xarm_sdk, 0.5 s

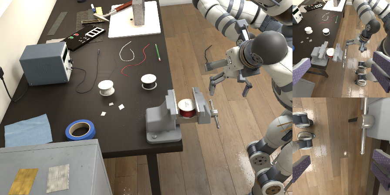R 254 -25 826, 23 -1 -97, 97 -4 23, 120. L 321 224 1137, 12 -77 -63, -98 -17 3, 120. Camera 527 970 1639, 3 -78 -62, -99 4 -10
right.set_servo_cartesian([254.0, -25.0, 826.2, 166.9, 0.2, 87.7])
right.set_gripper_position(850)
left.set_servo_cartesian([321.0, 223.5, 1137.0, 177.4, -50.9, -77.9])
left.set_gripper_position(850)

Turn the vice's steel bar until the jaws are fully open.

right.set_servo_cartesian([249.8, -16.9, 818.8, 166.3, -0.2, 90.1])
left.set_servo_cartesian([321.1, 223.3, 1136.9, 177.3, -51.0, -77.9])
